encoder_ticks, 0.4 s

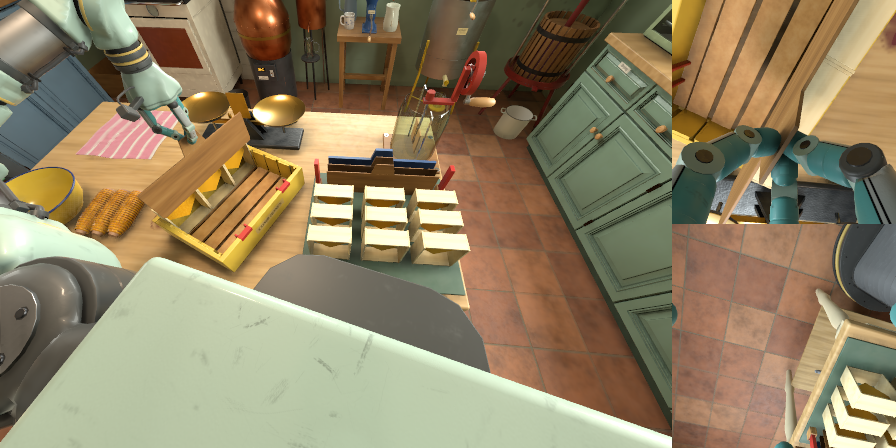R joints 130 87 -96 119 -145 164 52, 290 -459 1138, 0 0 -100, 0 100 0, 142, tips 0 -82 147, 71 41 147, -71 41 147. L joints 99 79 -86 99 -130 128 113, 401 495 1052, 0 -4 -100, -75 66 -2, 0, tips 0 6 146, 9 -6 147, -6 -3 146. Torso joints 383. Base. Head 18 59. Camera 87 21 1401, 49 16 -86, 31 -95 0
3529,3042,954,3402,402,3915,2641,142,0,-82,147,71,41,147,-71,41,147,3177,2950,1074,3175,572,3507,3336,0,0,6,146,9,-6,147,-6,-3,146,383,0,0,2048,2255,2721

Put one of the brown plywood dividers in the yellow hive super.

3528,3042,954,3402,403,3914,2642,142,0,-82,147,71,41,147,-71,41,147,3166,2928,1054,3135,561,3516,3304,6,0,-8,138,-10,6,134,11,6,133,383,0,0,2048,2255,2721
